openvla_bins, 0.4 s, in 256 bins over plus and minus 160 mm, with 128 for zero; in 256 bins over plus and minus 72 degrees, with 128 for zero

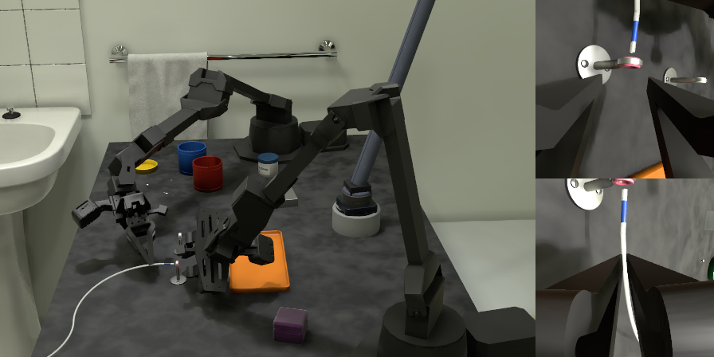R -221 150 1430, 31 87 -38, 12 -43 -89, 2. L -147 158 1427, -48 35 80, -7 -93 37, 28. Camera 760, -1 -91 -41

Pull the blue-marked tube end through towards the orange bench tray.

137 129 128 130 127 126 5 127 127 130 127 126 128 108
